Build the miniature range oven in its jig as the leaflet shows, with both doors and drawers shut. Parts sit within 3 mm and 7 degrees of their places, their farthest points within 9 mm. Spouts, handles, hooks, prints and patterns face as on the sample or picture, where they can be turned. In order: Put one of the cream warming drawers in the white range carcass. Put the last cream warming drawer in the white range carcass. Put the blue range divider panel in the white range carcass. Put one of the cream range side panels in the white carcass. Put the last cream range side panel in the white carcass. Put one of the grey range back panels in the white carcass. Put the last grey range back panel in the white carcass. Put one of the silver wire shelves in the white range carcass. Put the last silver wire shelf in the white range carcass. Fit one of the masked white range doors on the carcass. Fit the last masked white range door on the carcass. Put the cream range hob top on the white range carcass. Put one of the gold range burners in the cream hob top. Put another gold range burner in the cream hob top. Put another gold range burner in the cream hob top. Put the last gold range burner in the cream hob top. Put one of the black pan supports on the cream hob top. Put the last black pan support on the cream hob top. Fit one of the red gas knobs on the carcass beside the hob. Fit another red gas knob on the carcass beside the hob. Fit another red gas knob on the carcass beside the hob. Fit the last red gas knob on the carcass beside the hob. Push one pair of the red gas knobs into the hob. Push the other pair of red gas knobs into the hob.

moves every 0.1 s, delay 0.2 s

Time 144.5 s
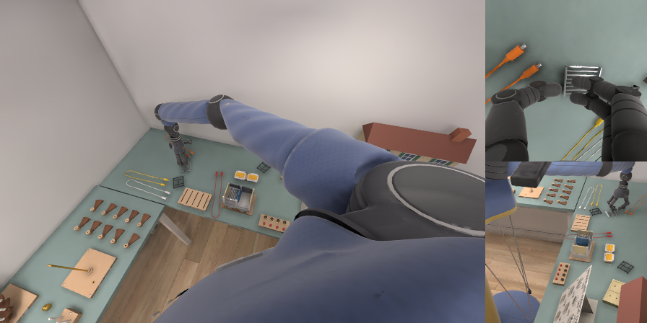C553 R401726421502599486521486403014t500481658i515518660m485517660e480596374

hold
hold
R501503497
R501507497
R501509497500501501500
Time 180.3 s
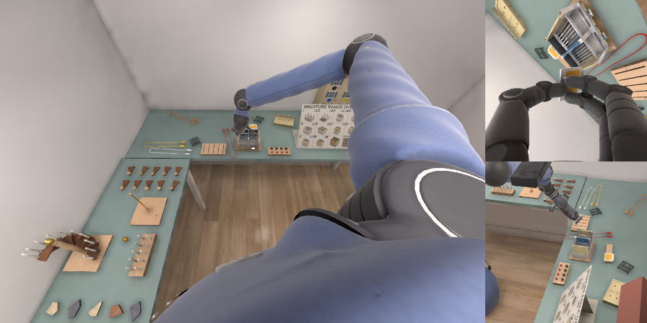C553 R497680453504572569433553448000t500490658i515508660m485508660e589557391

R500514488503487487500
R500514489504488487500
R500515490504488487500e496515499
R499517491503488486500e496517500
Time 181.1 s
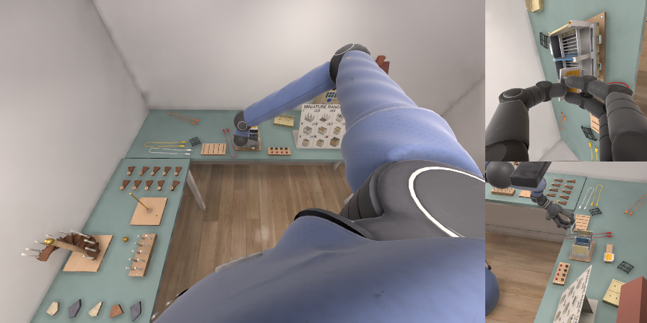C553 R497694447504564576480575438000t500490658i515508660m485508660e583564392

R500517500502494492500e492508502
R499514502501495494500e491504502
R499510502501496496500e493502501
R500506501501498497500e498505500
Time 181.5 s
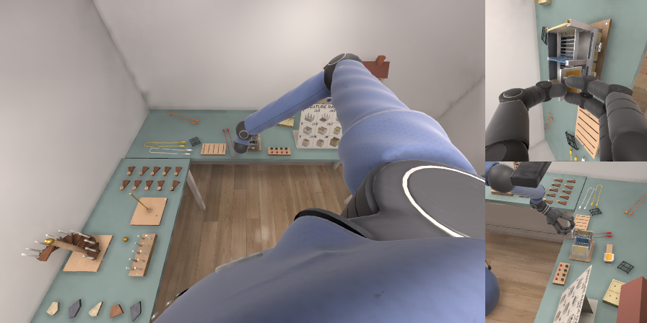C553 R497703447505561579499579439000t500490658i515508660m485508660e580571392

R500504500500498498500e501504499
R500502499
hold
Ri500497498m500497499
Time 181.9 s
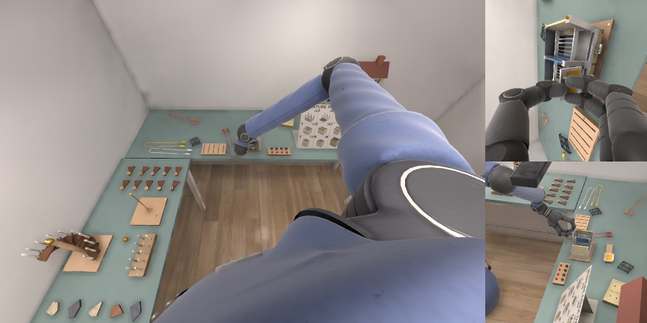C553 R498706448504560580503580440000t500490658i515508660m485508660e580573392

hold
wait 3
R499499499
hold
hold
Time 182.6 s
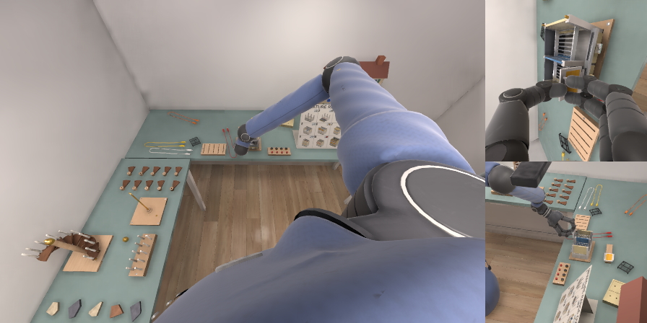C553 R497706448504560580503580440000t500490658i515508660m485508660e580572392

hold
R500498499
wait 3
R500500500501500500500
R501502502
R501503502
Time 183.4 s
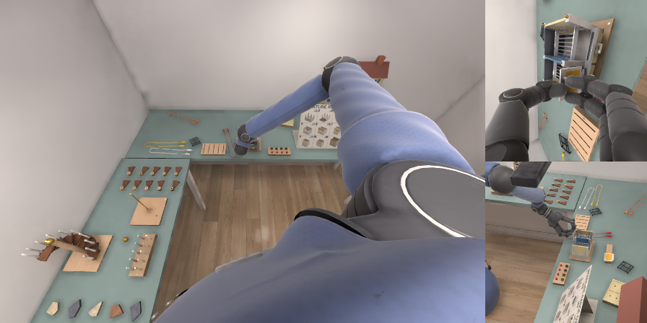C553 R497706449504560580503580440000t500490658i515508660m485508660e580572392

R500503502500501500500
R499502500
R499501499499500500500
R499500499499500501500e504502499
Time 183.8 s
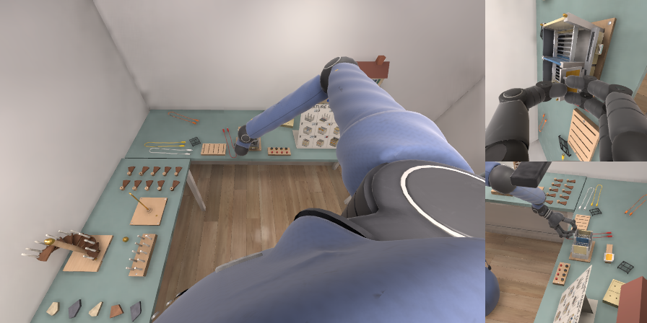C553 R498708450505560580503580440000t500490658i515508660m485508660e579573392

R500499499498500502500e508501498
R501500499498500503500e511500498
R501500499499500503500e511502497
R501500499499500502500e507503497
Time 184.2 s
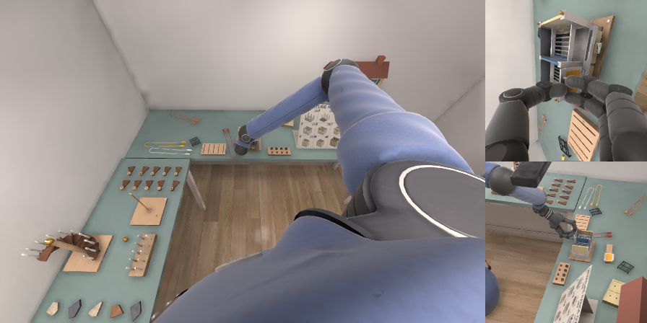C553 R498709450504561579502579439000t500490658i515508660m485508660e581574391

hold
R500499499500499501500
hold
hold
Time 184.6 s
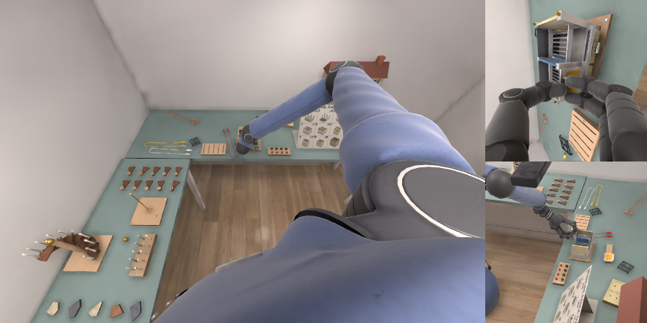C553 R498710450502563578499578437000t500490658i515508660m485508660e584575390

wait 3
R499498499t500503498m500498499
R499497499t500501500i500499500m500499500
Rt500499500i500501500m500501500
R500497499500501500500t500497500i500502500m500502500
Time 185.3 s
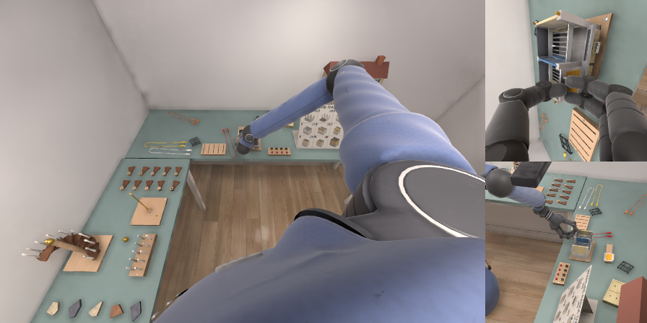C553 R498710450501563578499578437000t500490658i515508660m485508660e584574390

Rt500496500i500504500m500504500
R499498498500500500500t500495500i500505500m500505500
R499496495t500497500m500505500
R499494492
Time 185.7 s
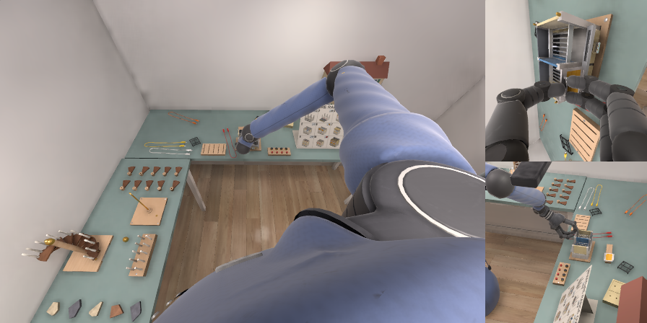C553 R498710450501563578499578437003t500486658i515512660m485511660e584575390

R500493491
R500493492i500501500
R499495494
R499496496
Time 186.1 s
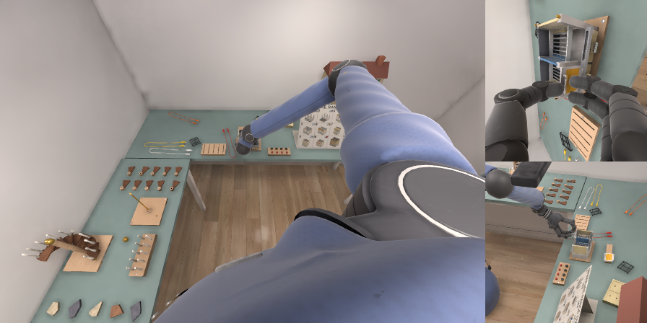C553 R498708448501563578499578437007t500485658i515514660m485515660e586574390

R500497497
hold
hold
hold
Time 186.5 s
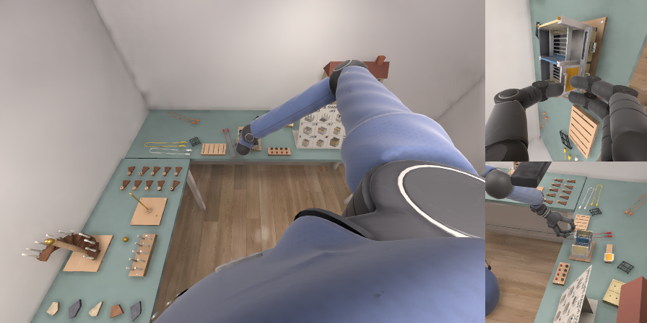C553 R498707447501563578499578437008t500484658i515515660m485515660e587574390

hold
R500495500499500502500t500498500i500502500m500501500
R501491501498501505500
R503485504497502509500i500501500
R504480507496502513500
R505477510494503515500e531481491
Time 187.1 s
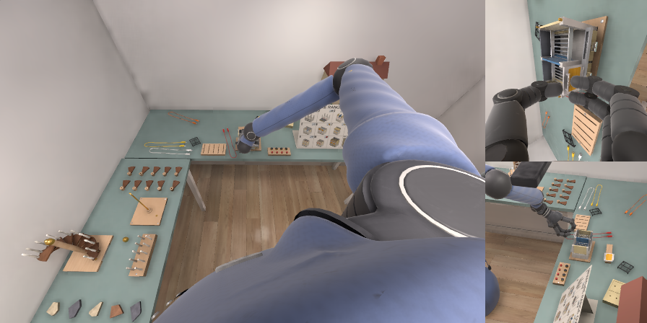C553 R499705447499565576494576436011t500483658i515516660m485515660e589573389

R506477511493504516500
R505476513492504516500
R505478513492505515500
R506479514491506515500
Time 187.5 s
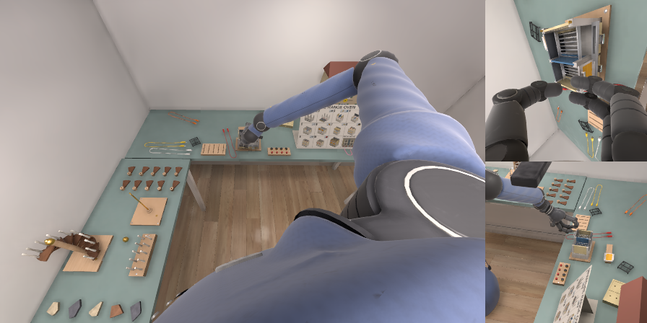C553 R501695453486570570472565429011t500482658i515516660m485516660e605565383

R506480514491507515500
R505479514491508514500
R505481513490509512500
R505482513490510511500e507493497
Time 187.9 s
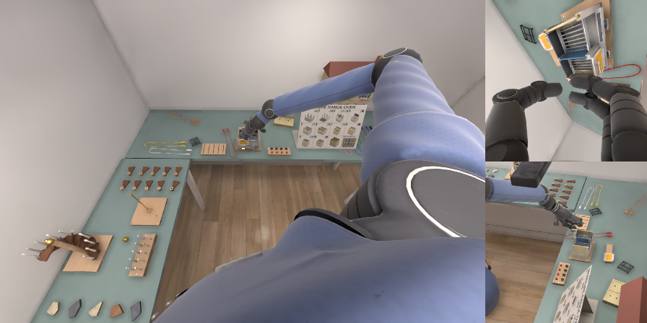C553 R503687459477575562451547426011t500482658i515516660m485516660e614562379

R504483513490511511500e504495498
R504485512490512510500e503497499
R505486512491512509500e500498500
R504487512491513509500e499498501
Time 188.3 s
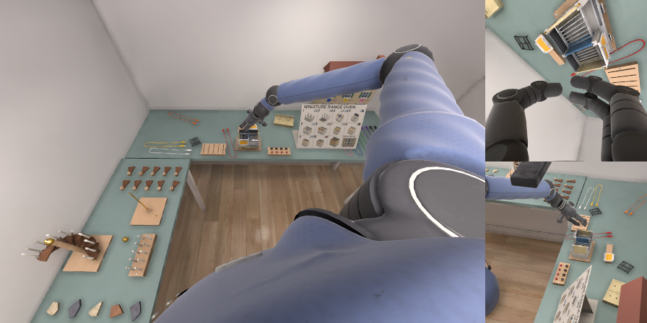C553 R505680465474580554433525430011t500482658i515516660m485516660e617559377

R504487511491514508500e495497503
R504488510491514507500
R503489511492514507500
R503490511492515507500
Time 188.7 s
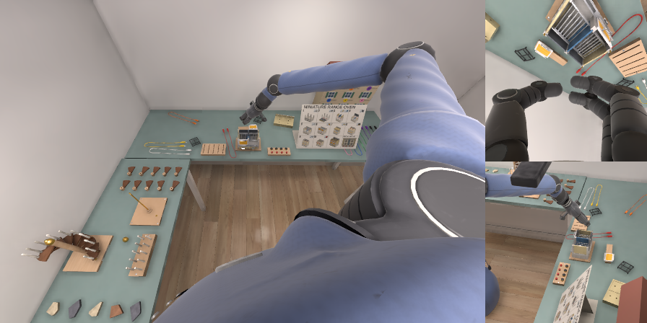C553 R507675471474583548418507443011t500482658i515516660m485516660e616557378

R503492510493515506500
R503493508493515506500
R503493509493516505500
R503493509493516505500
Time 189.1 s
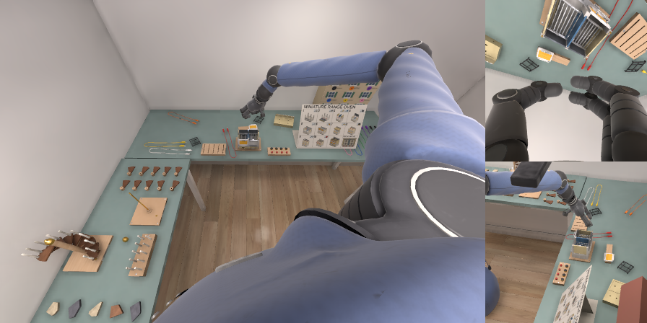C553 R509672475475586544407492463011t500482658i515516660m485516660e614558379

R502493509494516505500e487500507
R503494508494517505500
R502495508494517505500
R503498508494517504500
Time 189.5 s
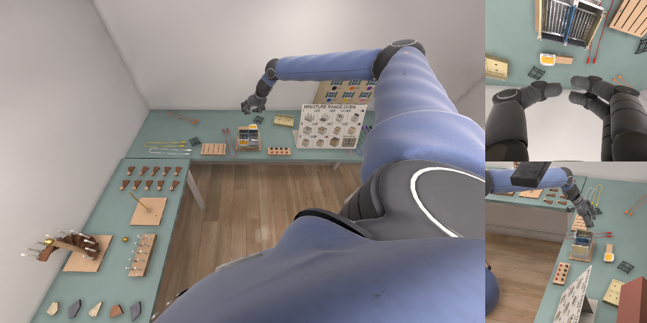C553 R510670480479589541402482488011t500482658i515516660m485516660e611557381

R502498508495517504500
R502498508495517504500
R502498507495516504500
R502499507495517504500
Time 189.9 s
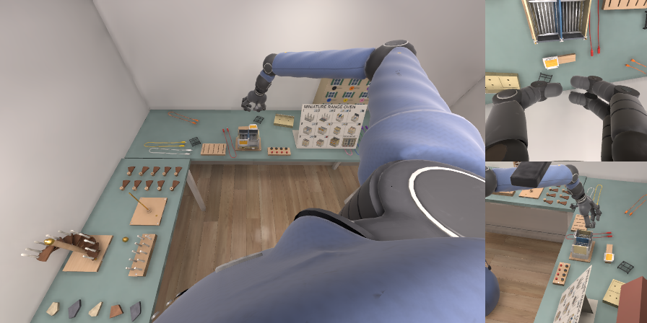C553 R512670484483591538404475516011t500482658i515516660m485516660e606559383

R503500507495517503500e484503507
R502501507496517503500e484502507
R502502507496517504500
R502505507496518504500
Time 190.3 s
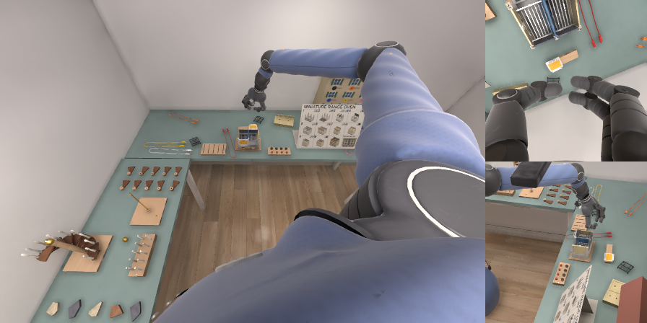C553 R513671487486593535412472538011t500482658i515516660m485516660e602560385

R502506507496518503500
R502507507497517503500
R502507506497517503500
R502509506497518503500
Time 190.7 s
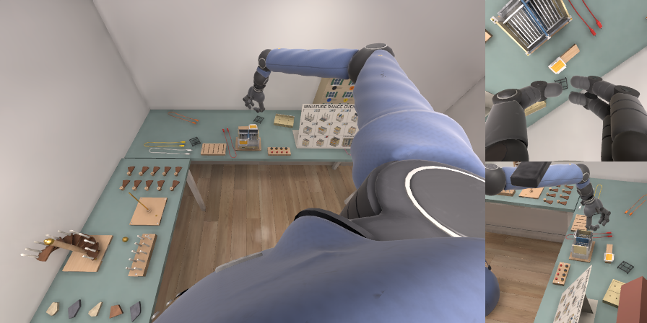C553 R515674491490594532429471564011t500482658i515516660m485516660e596563387

R501509507497518503500
R503513506497517503500
R502518506497517503500
R502521506497518503500e473515507
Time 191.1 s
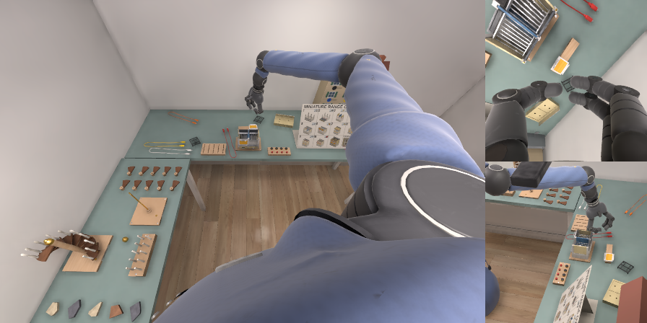C553 R516680495493595529450472582011t500482658i515516660m485516660e590568389

R502525506497518502500
R502528506498516502500
R502532504498514502500
R502530503499511502500
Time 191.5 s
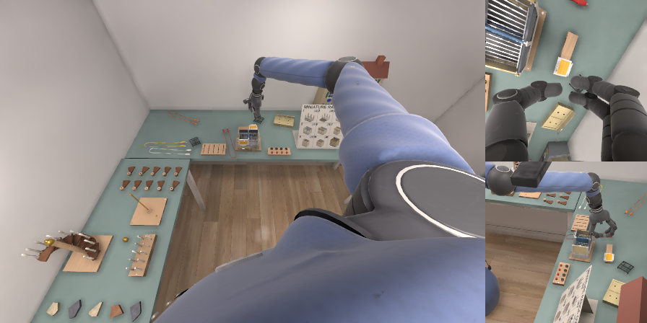C553 R517692498497597525475475594011t500482658i515516660m485516660e580575391

R501529501500508501500
R501529501500506501500
R500528500500505501500
R500526500500504501500
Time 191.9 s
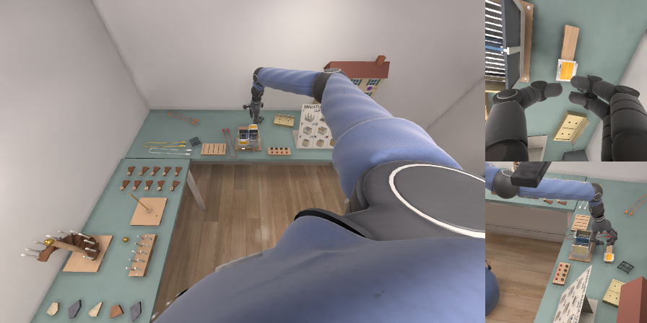C553 R518707500498597523489477597011t500482658i515516660m485516660e572584391

R500524500500504500500e474516499
R500518499500503500500
R499512499501502500500
R501508499
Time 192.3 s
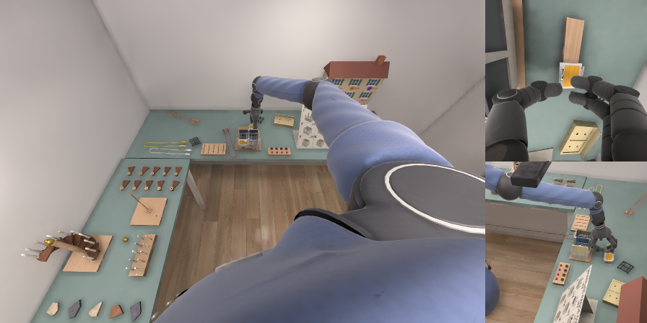C553 R518717500498597522494477597011t500482658i515516660m485516660e566589391

R500504499500501500500
R499501498
hold
hold
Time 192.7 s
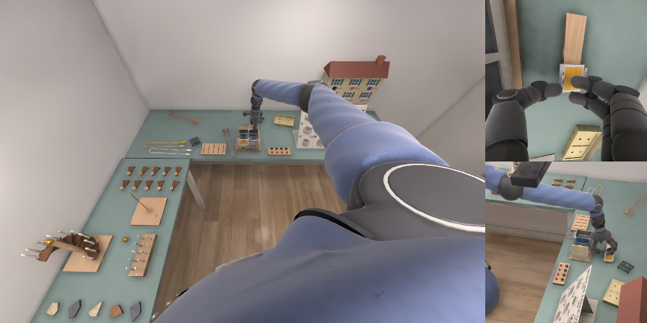C553 R518721501498597522496477597011t500482658i515516660m485516660e563592390

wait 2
R500503499
R500508499500501501500
R499509498
R499507498
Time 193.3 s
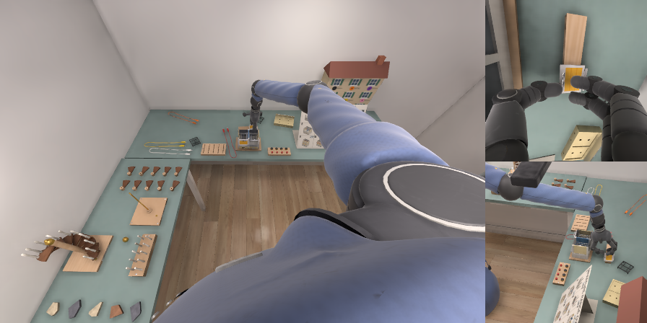C553 R518722501499597523496477597011t500482658i515516660m485516660e562592390

R499506498
R500504497
R500501497
hold
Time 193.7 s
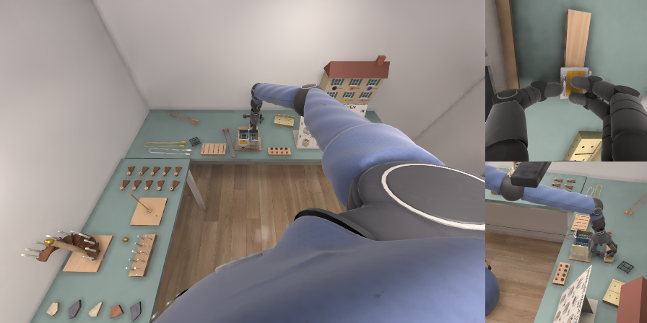C553 R518726501498597522497478597011t500482658i515516660m485516660e559595390

R500498498t500504500i500496500m500495500
Rt500505500i500495500
Rt500505500i500495500m500494500
Rt500504501i500495500m500494500
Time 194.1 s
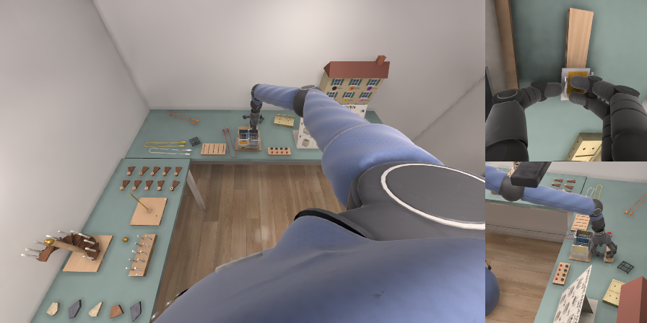C553 R518727501498597522497478597007t500484658i515514660m485513661e559596390

Rt500503501i500495500
Rt500499500i500499500m500499499
Rt500501498i500499499m500498498
Rt500502497i500499498
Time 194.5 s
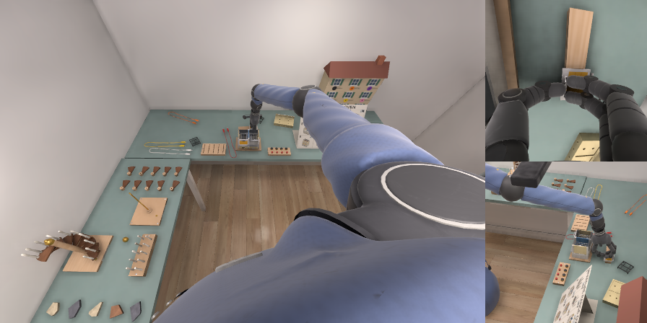C553 R518727501498597522497477597000t500488659i515510661m485509661e559596390

R500497498
R500493498t500503499i500498499m500498499
R500488498
R500486498
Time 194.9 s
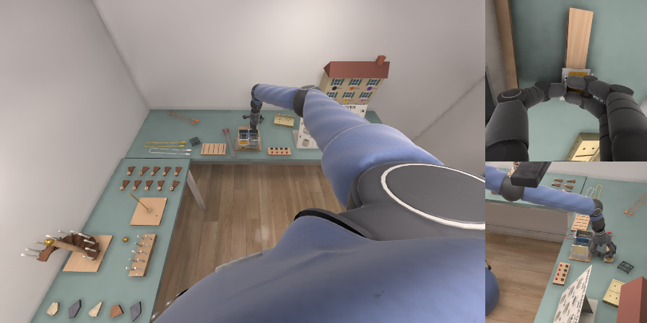C553 R518727501498597522497478597000t500489657i515509659m485508660e559596390

R499486497m500498499
R499489497i500498499m500497499
R500492498t500503499
Rt500503498i500497499m500496498
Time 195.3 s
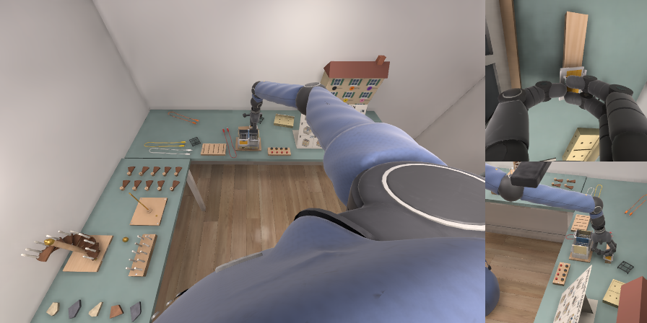C553 R518722501498597523497477597000t500490658i515508659m485508660e563593390

R500497498t500504498
hold
hold
hold
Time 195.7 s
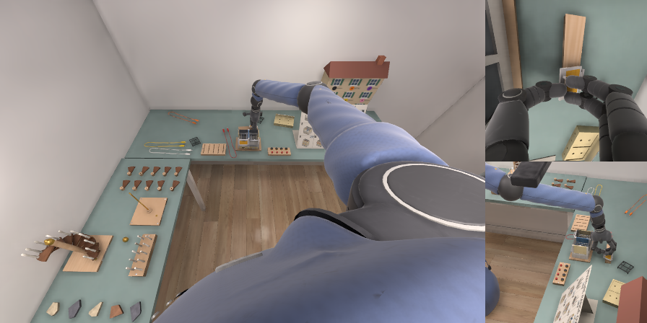C553 R518721501498597522497477597000t500490658i515508660m485508660e563592390

hold
R500491497
R500483497
R500469496e507485503
R499457494e514477503
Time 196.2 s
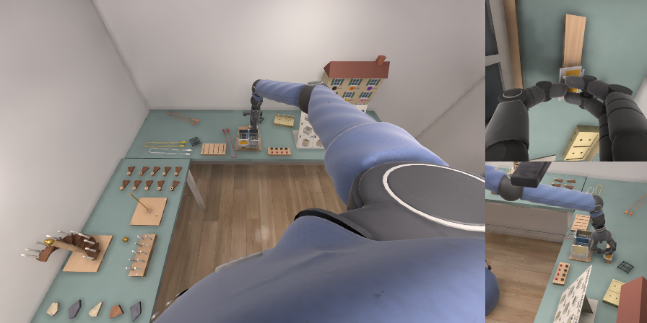C553 R518719501498597523497477597000t500490658i515508660m485508660e566591390

R500448493
R499445491
R499445488
R499446485500499500500
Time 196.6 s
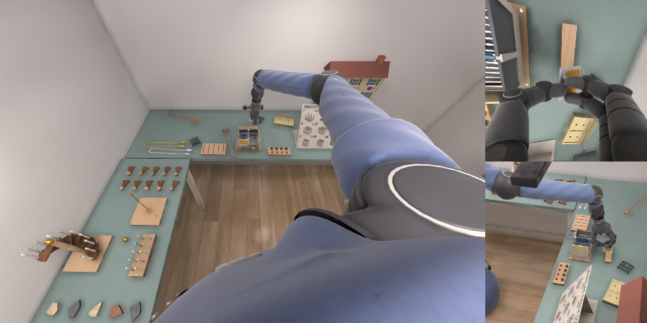C553 R518701499498597523497477597000t500490658i515508660m485508660e577579391

R499447481500496499500e521475498
R499451477501493498500
R498458476502488497500
R498467475503484496500
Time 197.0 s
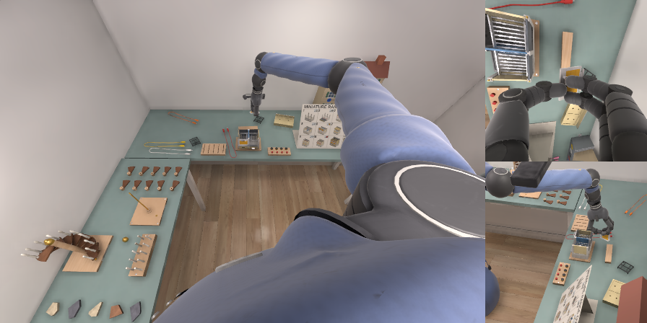C553 R518678492498597525493475597000t500490658i515508660m485508660e590568389

R498476478503483495500
R499483482503483495500
R499489485503482495500
R499492486504482494500
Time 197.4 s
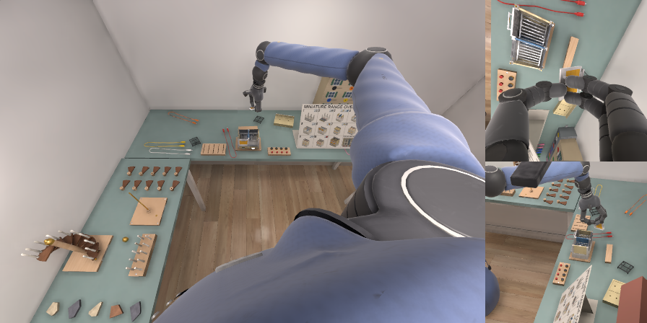C553 R517665483498596529470471591000t500490658i515508660m485508660e599563386

R499493487504483494500e510493496
R499494487504483495500
R499493487504483495500
R500494486504483494500
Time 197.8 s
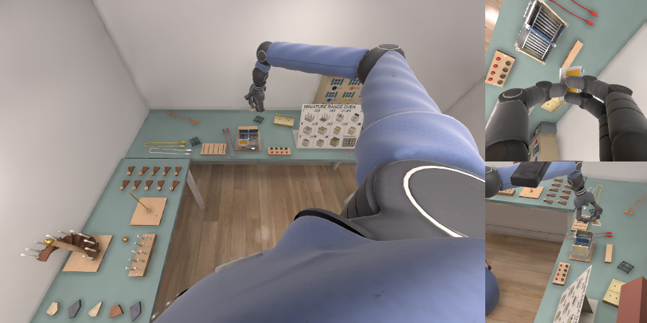C553 R517663478498594534447470580000t500490658i515508660m485508660e604561384

R499495487504483494500
R498496488504484494500
R499497489504484493500
R500498489505484493500
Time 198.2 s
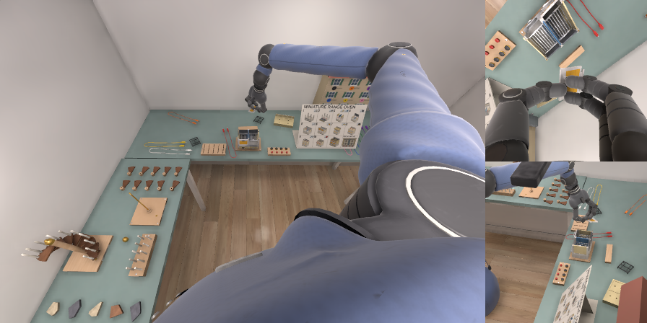C553 R517661473496592539426471561000t500490658i515508660m485508660e609559382

R499499489505484493500
R499499489505484492500
R499499489505484492500e506496497
R499499489505484492500e506498496
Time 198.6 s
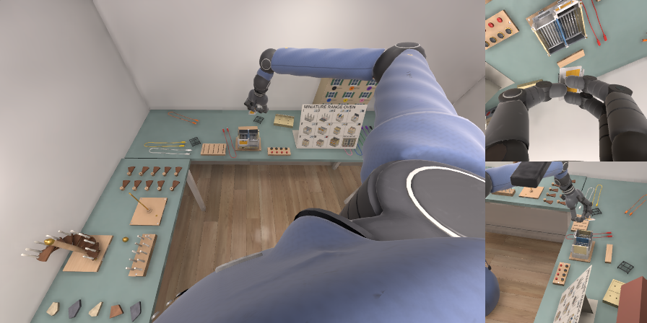C553 R516661469496589545410477536000t500490658i515508660m485508660e613559379

R499498489505484492500e509500495
R499499489505484492500
R500500489505485492500
R500501489505485492500
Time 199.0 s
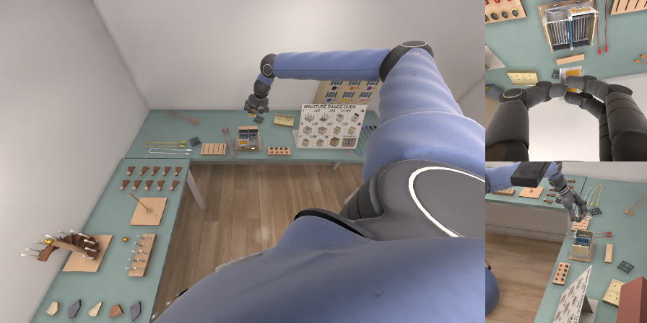C553 R516661465495586551401487511000t500490658i515508660m485508660e617558377

R500501489505485491500
R499501489505485490500
R498502489505485490500
R499503489505486489500
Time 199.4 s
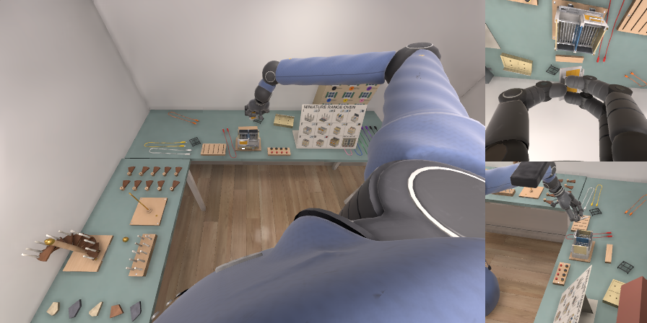C553 R516662461494583556401501488000t500490658i515508660m485508660e619558376

R500503490506486489500
R499502490506486489500e504500498
R500503489505487489500e502499499
R499503489505487489500e503500499
